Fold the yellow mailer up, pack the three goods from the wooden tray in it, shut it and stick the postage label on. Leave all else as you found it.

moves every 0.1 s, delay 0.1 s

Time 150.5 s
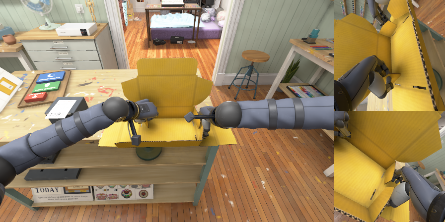C542 R535620357499600509493491599060t515509625i518583625m504585625r488585622l473587609e610550301 L479619366480587544414506450000t516464605i519449607m507455563r490457556l478459551e399589294 E499542

R475502501i503502500
R484502501 L499514499
L499514499
Ri504500500
hold
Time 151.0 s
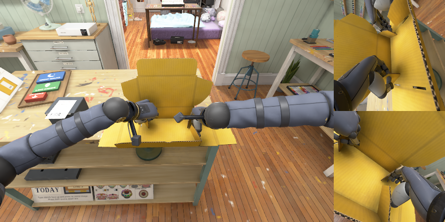C542 R529621357498600509494491599061t515509625i518585625m504585625r488585622l473587609e605550305 L479619366480588544414506450000t516464605i519449607m507455563r490457556l478459551e399589294 E499542

Rt500500499 L499515499
Ri505500500 L499518499
R495501500 L500520499
Rt501499500i505500500
Ri505501501
hold
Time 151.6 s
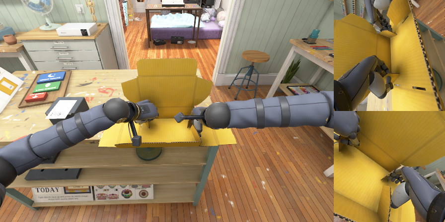C542 R529621357498600509494491599060t514510624i520584625m504585625r488585622l473587609e605550305 L480620366481587545414507450000t515463605i519449607m507455563r490457556l478459551e399590294 E499542

hold
Rt501500501i505500500
hold
R491501501
R486501501i504500500
R481501501
R478501502
R484502503t502500500i502500499
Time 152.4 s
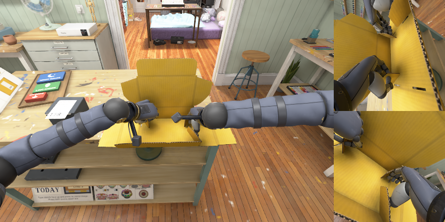C542 R526620357498600509493491599060t514509625i524584626m504585625r488585622l473587609e602550307 L480620366481587545414507450000t515463605i519449607m507455563r490457556l478459551e399590294 E499542

R489502502 Lt506478486
R492501502t502495500i501505500m500503500r500504500l499503500
R494501503500499500500i500506500
R495501502t501491500i496507500m500506500r500505500l500502500
R496501502t501493499i495503500m500506500r500503500l500502499
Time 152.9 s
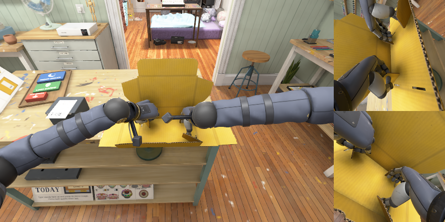C542 R520620357499600509491491599065t515507625i526588625m504586625r488588622l472590609e598550310 L480620366481587545414507450000t515463604i519448607m507455563r490457556l478459551e400590294 E499542

R497501502t501491499i496504500m500508500r500505500l500504498
Rt501493499m500507499
R499501503t500491499i500504500m500508499r500505500l499507497
Ri500503500m500506499
hold
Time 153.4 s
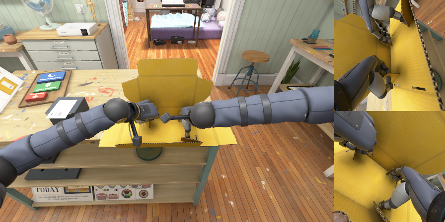C542 R519620357499600509491491599083t516497624i521594625m504596625r487594622l473591608e597550310 L480620366481587545414507450000t515463604i519448607m507455563r490457556l478459551e400590294 E499542

hold
Rt500495500i500503500m501504500r500503500l499506498
R499501503t500496500
hold
Rm500502500
